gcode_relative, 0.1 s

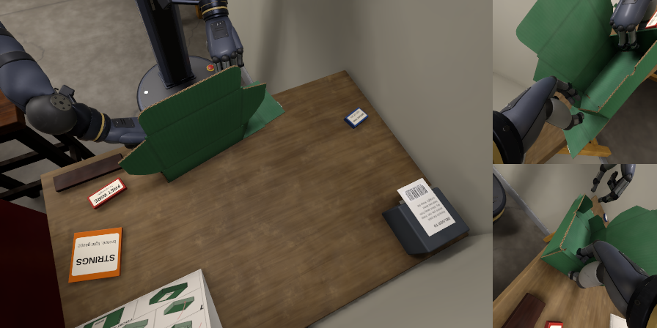R 608 -256 40, 27 1 -96, -4 100 0, 3, tips 15 39 124, 24 57 124, 6 58 123, -10 43 54, -23 42 51. L 538 -14 104, 24 2 -97, -94 25 -23, 25, tips 15 -26 124, 24 -66 126, 6 -66 125, -10 -41 66, -22 -39 59. Base. Camera 957 -207 631, -32 23 -92, 48 87 5

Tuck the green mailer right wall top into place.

T1 G91 G1 X0.0 Y0.0 Z0.0 A0.0 B0.0 C0.0 S0.0
T2 G91 G1 X-13.0 Y-20.8 Z3.1 A2.0 B-3.6 C-0.9 S18.0
